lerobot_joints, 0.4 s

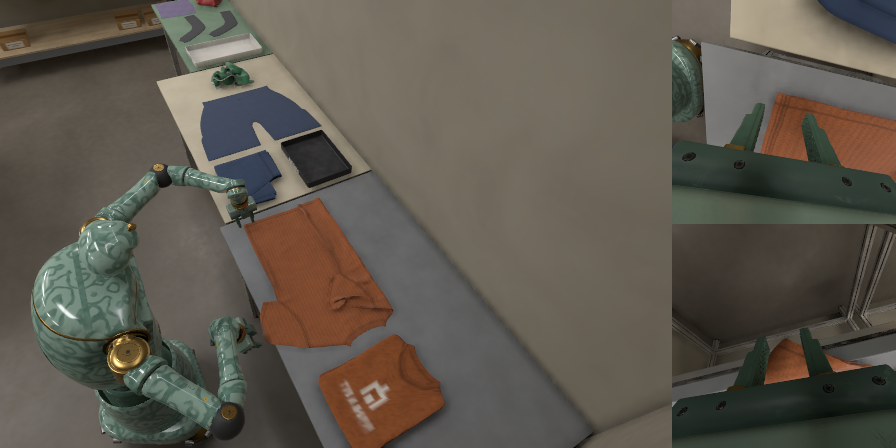R joints 96 61 -102 139 -159 89 61, 454 -216 785, 42 4 -91, 1 100 5, 39. L joints 107 43 -95 85 -122 101 101, 608 261 841, 5 1 -100, 100 0 5, 46. Torso joints 190. Base. Camera 374 -845 2193, 33 53 -78, 88 -48 4
{"right_j1.pos": 96.4, "right_j2.pos": 60.5, "right_j3.pos": -102.1, "right_j4.pos": 138.7, "right_j5.pos": -159.4, "right_j6.pos": 88.9, "right_j7.pos": 60.8, "right_grip.pos": 35, "left_j1.pos": 107.1, "left_j2.pos": 42.7, "left_j3.pos": -95.4, "left_j4.pos": 85.4, "left_j5.pos": -122.3, "left_j6.pos": 100.8, "left_j7.pos": 101.5, "left_grip.pos": 42, "t1.pos": 189.6, "forward.pos": 0.0, "left.pos": 0.0, "turn_left.pos": 0.0}

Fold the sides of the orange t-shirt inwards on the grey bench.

{"right_j1.pos": 96.4, "right_j2.pos": 60.5, "right_j3.pos": -102.1, "right_j4.pos": 138.7, "right_j5.pos": -159.4, "right_j6.pos": 88.9, "right_j7.pos": 60.8, "right_grip.pos": 35, "left_j1.pos": 105.8, "left_j2.pos": 42.6, "left_j3.pos": -95.4, "left_j4.pos": 85.3, "left_j5.pos": -122.6, "left_j6.pos": 99.7, "left_j7.pos": 101.8, "left_grip.pos": 42, "t1.pos": 189.6, "forward.pos": -0.1, "left.pos": 0.0, "turn_left.pos": 0.0}
